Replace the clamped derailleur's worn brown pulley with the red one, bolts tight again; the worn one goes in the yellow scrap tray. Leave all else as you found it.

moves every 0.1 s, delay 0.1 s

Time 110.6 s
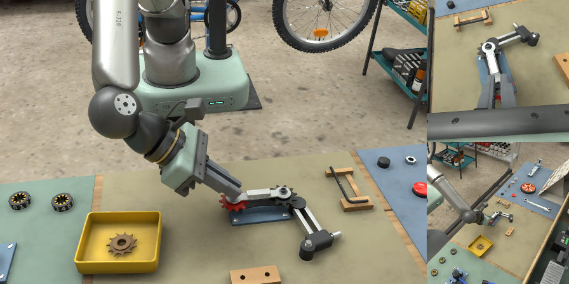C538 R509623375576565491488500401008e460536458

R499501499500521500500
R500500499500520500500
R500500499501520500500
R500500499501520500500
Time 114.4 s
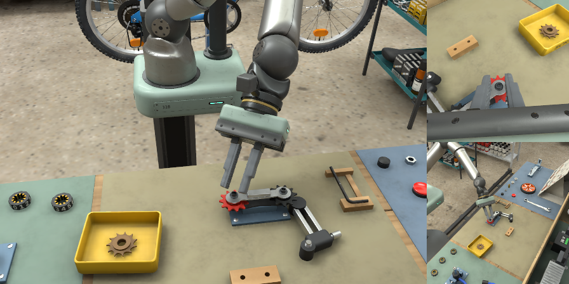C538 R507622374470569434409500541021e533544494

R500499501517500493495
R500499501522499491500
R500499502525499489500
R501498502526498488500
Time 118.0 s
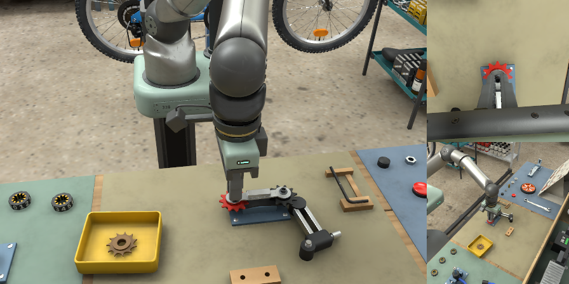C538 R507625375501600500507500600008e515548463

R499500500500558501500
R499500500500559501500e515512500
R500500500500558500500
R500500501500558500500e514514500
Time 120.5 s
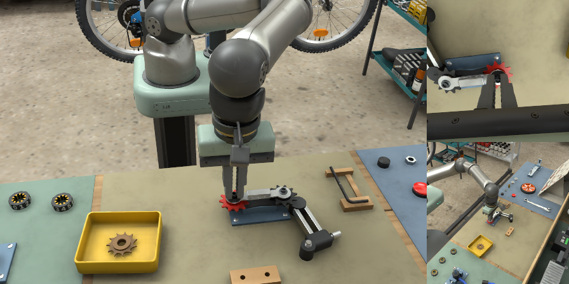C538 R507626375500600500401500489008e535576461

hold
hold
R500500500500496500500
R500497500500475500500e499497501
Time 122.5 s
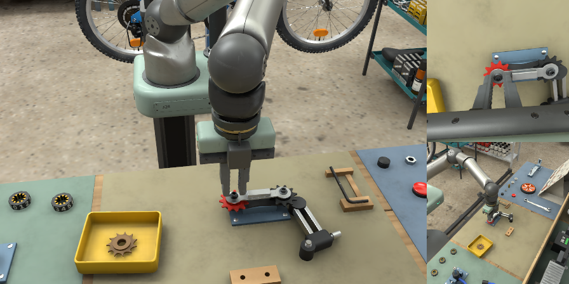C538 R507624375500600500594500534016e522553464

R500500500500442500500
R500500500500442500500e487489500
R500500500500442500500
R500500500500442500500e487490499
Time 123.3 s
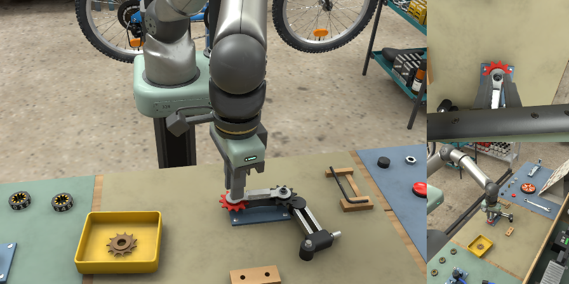C538 R507625375500600500447500585016e509544463

R500503500500446500500e488494498
R500502500500467500500
R500501500500489500500
hold
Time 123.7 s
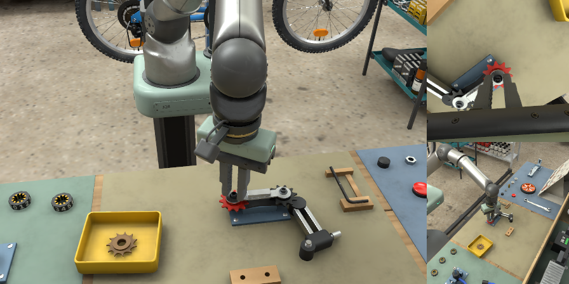C538 R507626375499600500407499537016e506543462

hold
R500500500500501500484
hold
R500500500500500500500
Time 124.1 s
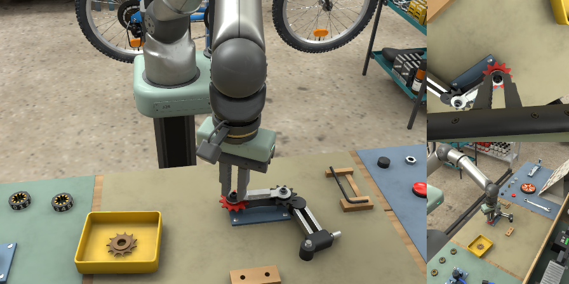C538 R507626375500600500407500537009e506543462

hold
R500500500500504500500
R500500500500525500500
R500500500500547500500e513506502
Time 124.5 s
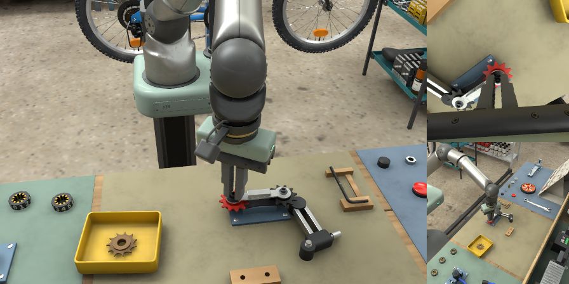C538 R507626375500600500415500552009e507543462

R500500500500556500500
R500500500500557500500e516509502
R500500500500558500500
R500500500500558501500
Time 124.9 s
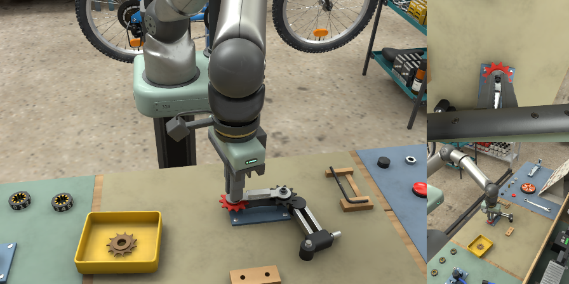C538 R507626375500600500485500599009e513547463

R500500500500558501500e516512501
R500500500500558500500
R500500500500557500500e514513500
R500500500500558500500
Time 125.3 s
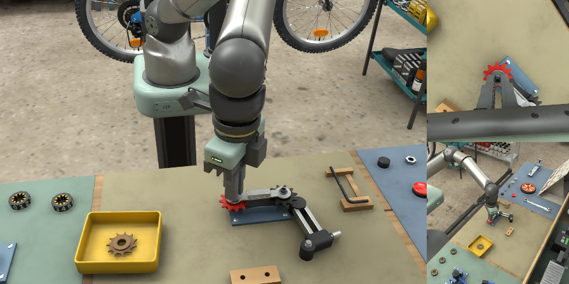C538 R507626375500600500567500574009e520552463

R500500500500558500500e513513500
R500500500500558500500
R500500500500558500500e512514499
R500500500500558500500
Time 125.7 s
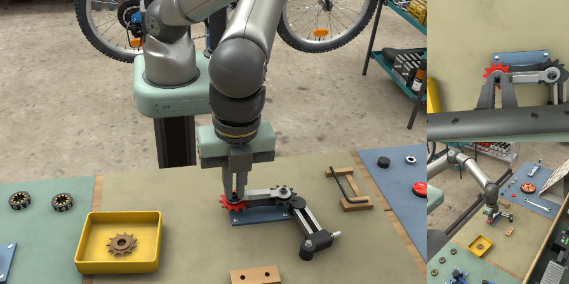C538 R507626375500600500600500494009e525558463

R500500500500558500500e511514499
R500500500500558500500
R500500500500558500500e509514498
R500500500500558500500
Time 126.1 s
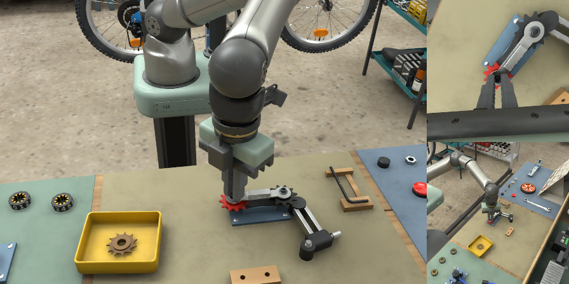C538 R507626375500600500558500418009e530564463

R500500500500558500500e508514498
R500500500500558500500
R500500500500558501500e507513498
R500500500500558500500
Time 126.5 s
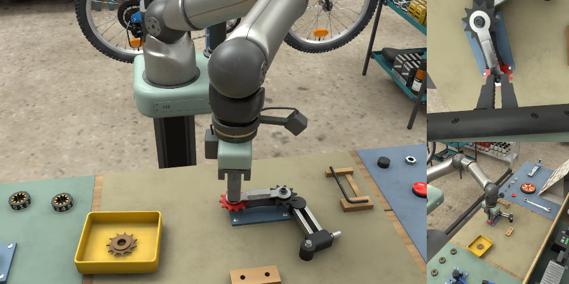C538 R507626375500600500473500404009e533569462

R500500500500558500500e505513498
R500500500500558500500
R500500500500558500500e504512497
R500500500500554500500
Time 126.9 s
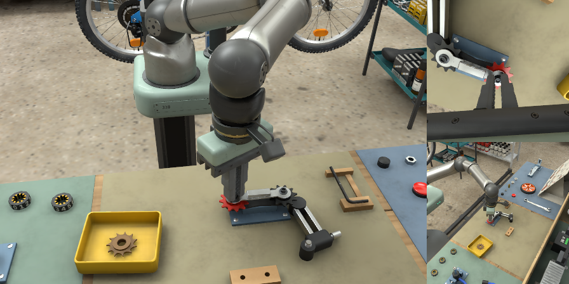C538 R507626375500600500408500461009e535575461

R500500500500533500500
R500500500500511500500
R500500500500502500500
hold
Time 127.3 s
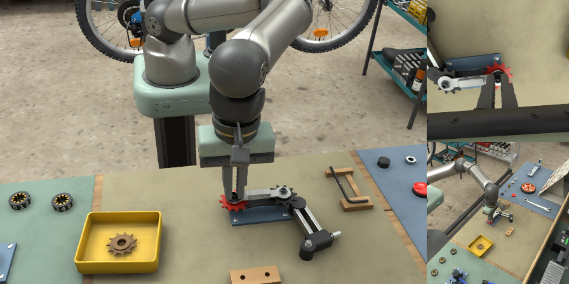C538 R507626375500600500401500489009e535576461

R500500500500500500510
R500500500500500500508
hold
hold
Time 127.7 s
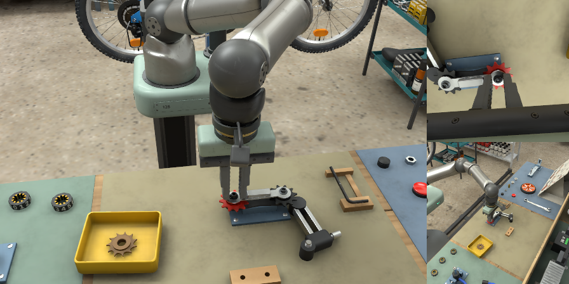C538 R507626375500600500401500489017e535576461

R500499500500496500500
R500497500500475500500e499497500
R500495500500453500500
R500497500500444500500e495488502
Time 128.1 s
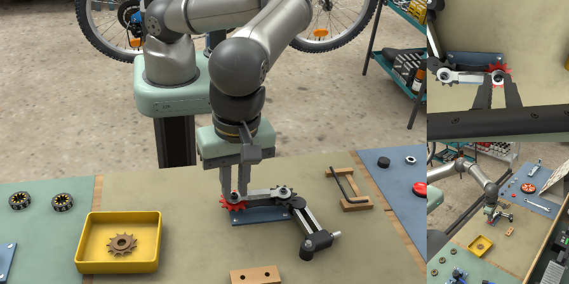C538 R507625375500600500411500454017e534574461

R500498500500442500500
R500500500500442500500e496490502
R499499500500442500500
R500500500500442500500
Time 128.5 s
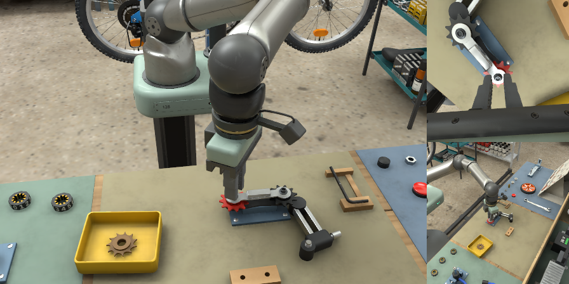C538 R507624375500600500480500402017e532568462

R500500500500442500500e494488502
R500500500500442500500
R500500500500442500500e493488502
R499499501500442500500
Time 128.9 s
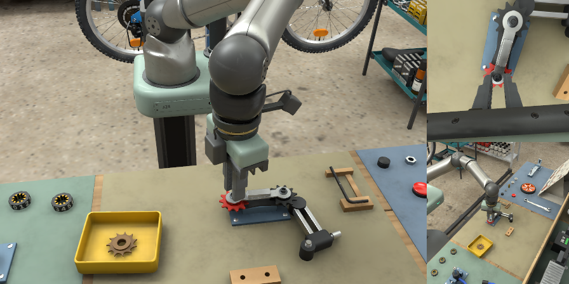C538 R507624375500600500564500423017e529562463

R500501500500442500500e491487502
R500500500500442500500
R501500500500442500500e490488501
R500499500500442500500
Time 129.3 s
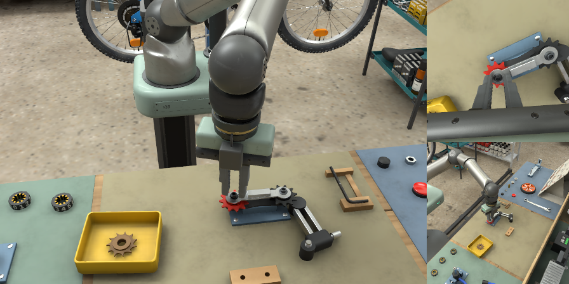C538 R507624375500600500600500501017e525557463

R500500500500442500500e489488500
R500499500500442500500
R500500500500442500500
R499500500500442500500e488489500
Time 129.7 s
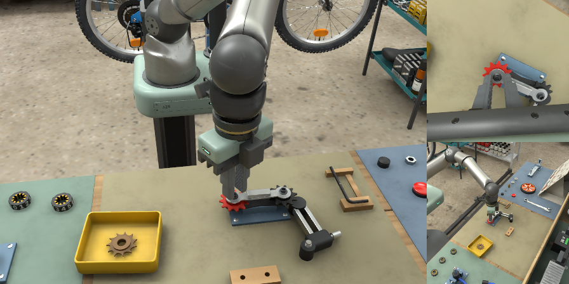C538 R507624375500600500562500579017e518550464

R500500500500443500500
R501500500500443500500
R499500500500442500500e487491500
R500501500500442500500
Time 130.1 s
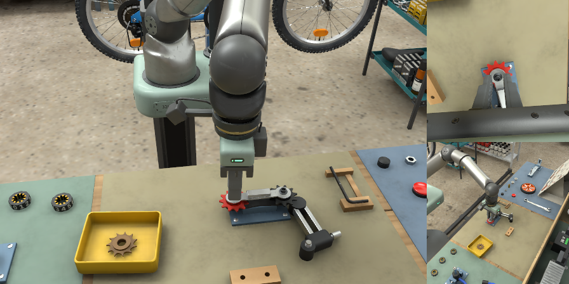C538 R507624375500600500478500598017e513546463

R500503500500442500500
R499503500500442500500e487493498
R500503500500446500500
R501502500500467499500
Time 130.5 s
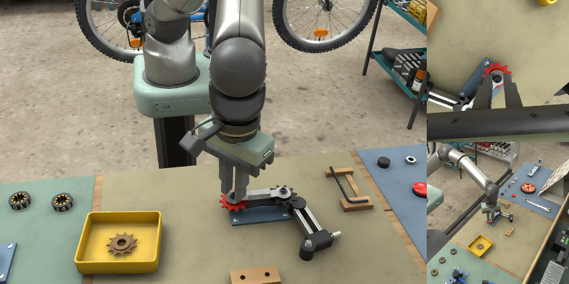C538 R507626375499600500411499546017e507543462

R500500500500489499500
hold
hold
R500500500500501500484
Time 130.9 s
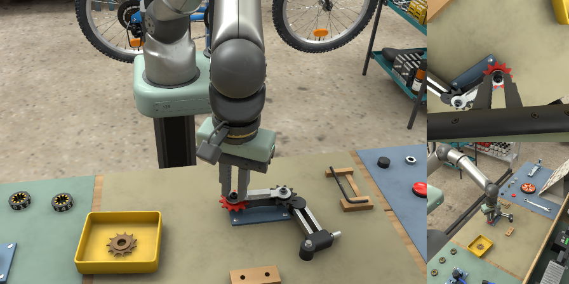C538 R507626375500600500407500537017e506543462

hold
hold
hold
R500500500500504500500
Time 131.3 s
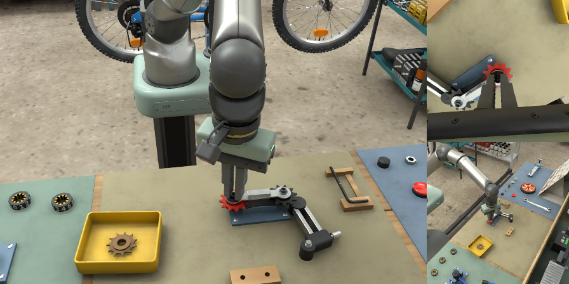C538 R507626375500600500407500538008e506543462

R500500500500524500500e509504502
R500500500500546500500
R500500500500556501500
R500500500500558501500e516509502
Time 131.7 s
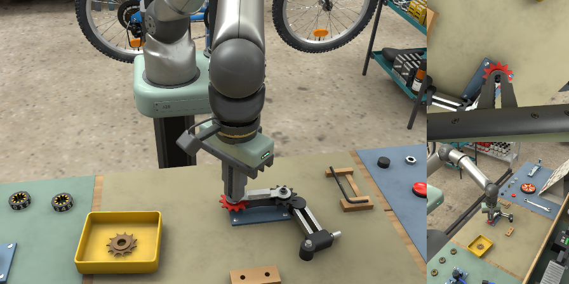C538 R507626375500600500444500583008e510545463

R500500500500558500500
R500500500500558500500e516511501
R500500500500558500500
R500500500500558501500e515512501
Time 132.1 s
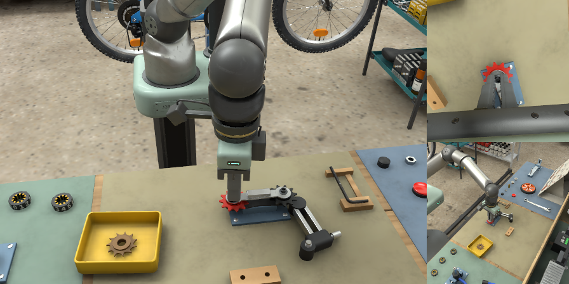C538 R507626375500600500529500596008e517549463

R500500500500558500500
R500500500500558500500e514513500
R500500500500558500500
R500500500500558500500e512514499
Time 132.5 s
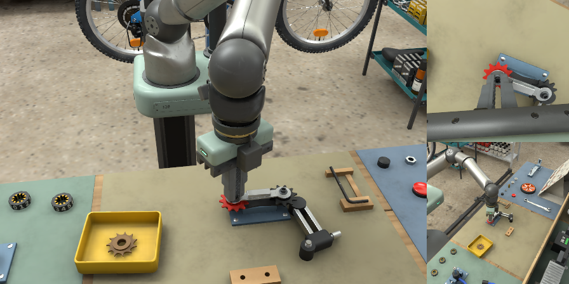C538 R507626375500600500593500537008e523555463

R500500500500557500500
R500500500500558500500e511514499
R500500500500558500500
R500500500500558500500e510514498
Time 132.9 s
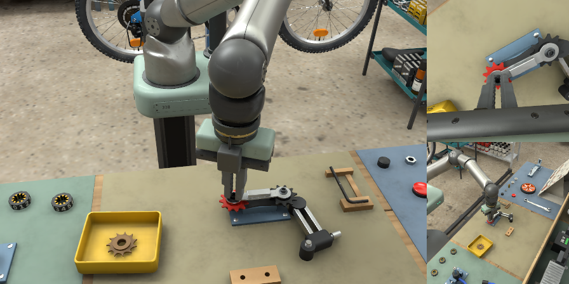C538 R507626375500600500587500452008e527561463

R500500500500558500500
R500500500500558500500e509514498
R500500500500558500500
R500500500500558500500e507514498
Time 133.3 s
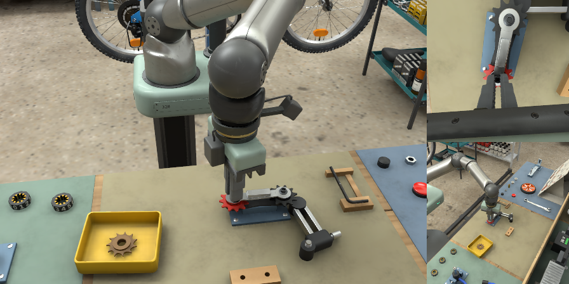C538 R507626375500600500517500402008e531567462

R500500500500558500500
R500500500500558500500e506513498
R500500500500558500500
R500500500500558501500e505512498
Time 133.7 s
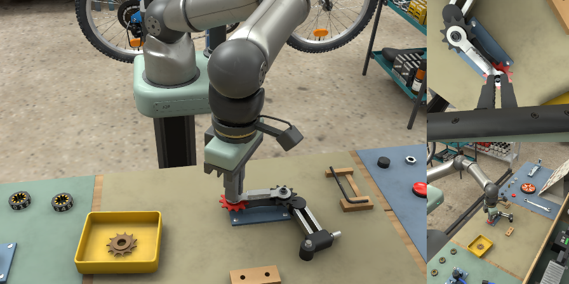C538 R507626375500600500434500425008e534572461

R500500500500558500500
R500500500500554500500e503511498
R500500500500534500500
hold
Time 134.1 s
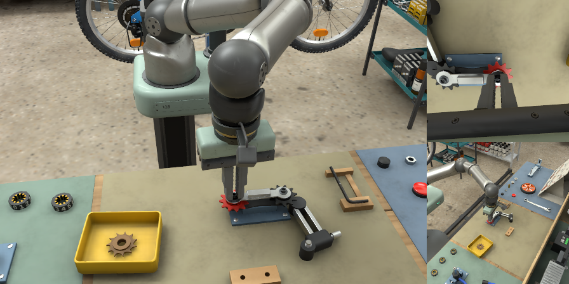C538 R507626375500600500401500488008e535576461

R500500500500502500500
hold
hold
R500500500500500500510
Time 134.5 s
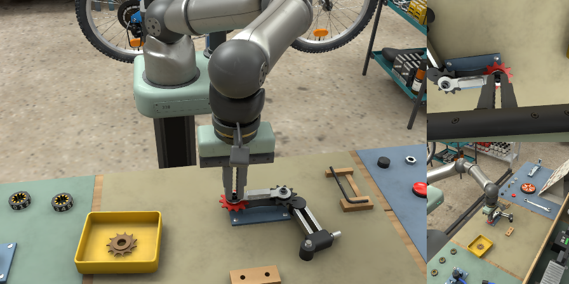C538 R507626375500600500401500490008e535576461

R500500500500500500508
R500500500500495500500
R500497500500475500500
R500495500500453500500e497491501
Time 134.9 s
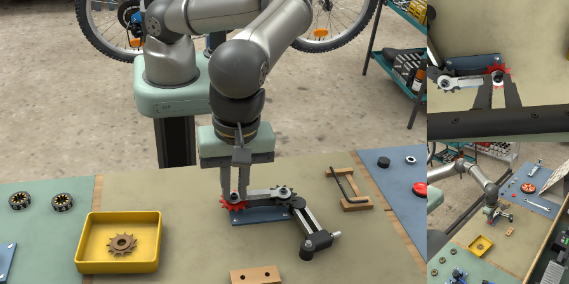C538 R507625375500600500404500473016e535575461

R500496500500444500500e497491502
R500499500500442500500e496489502
R500500500500442500500
R500500500500442500500
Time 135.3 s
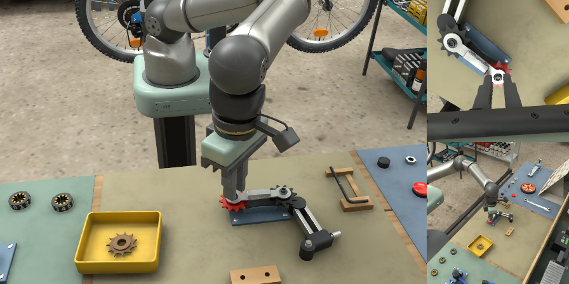C538 R507625375500600500459500409016e533570462

R500500500500442500500e495489502
R500500500500442500500
R500500500500442500500
R499499500500442500500e492487502
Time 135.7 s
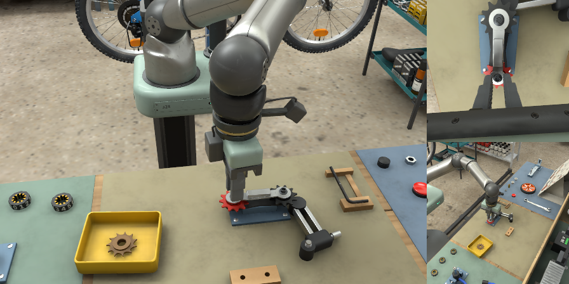C538 R507625375500600500545500411016e530564463

R500500500500443500500
R500500500500442500500e492488501
R499499500500442500500
R501500500500442500500e490488501
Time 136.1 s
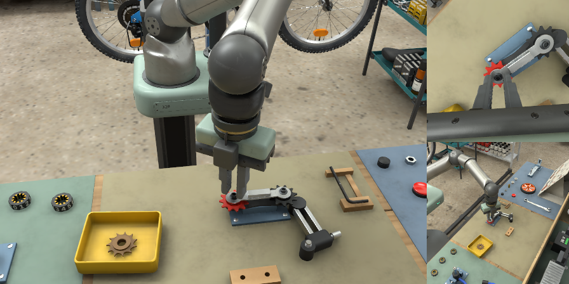C538 R507625375500600500598500479016e526558463

R500500500500442500500
R500500500500442500500e489487501
R500500500500442500500
R500500501500442500500e488488500
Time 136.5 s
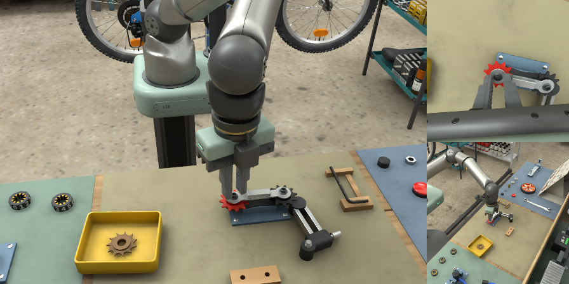C538 R508625375500600500578500563016e521552464

R499499500500442500500
R500500500500442500500
R500500500500442500500e487491500
R500500500500442500500
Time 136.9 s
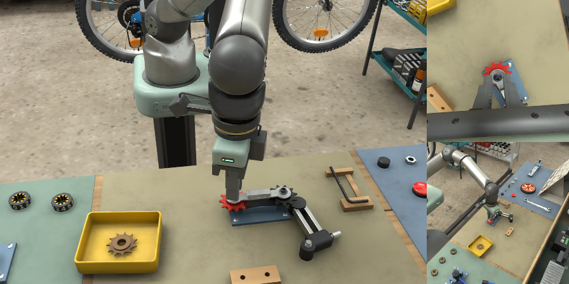C538 R507625375500600500500500600016e514547463

R501501500500442500500
R499502500500442500500e487492499
R500504500500442500500
R501504500500447500500
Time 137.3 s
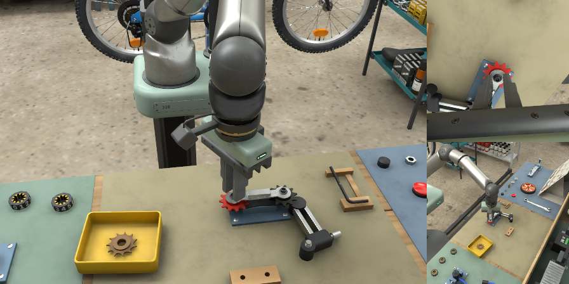C538 R507626375500600500422499562016e508544462

R499501500500467499500e493496499
R500500500
R501501500500499500500
hold
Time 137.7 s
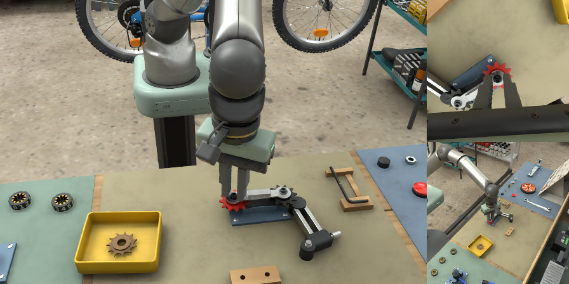C538 R507626375500600500407500537016e507543462

R500500500
hold
R500500500500500500484
hold
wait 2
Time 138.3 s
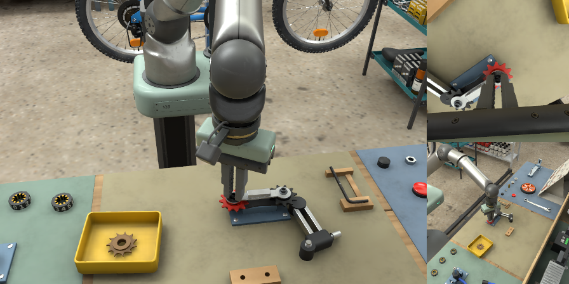C538 R507626375500600500407500537009e507543462

R500500500500513500500
R500500500500537500500
R500500500500553500500e514507502
R500500500500557501500
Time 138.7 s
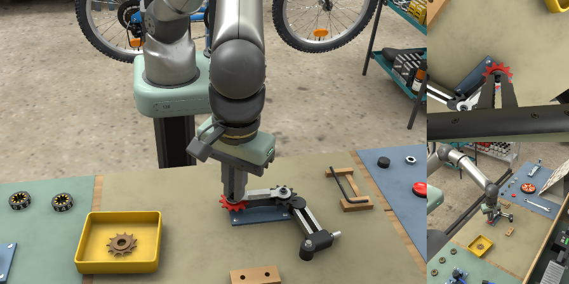C538 R507626375500600500427500569009e510545463

R500500500500558501500
R500500500500558500500e516511501
R500500500500558500500
R500500500500558501500
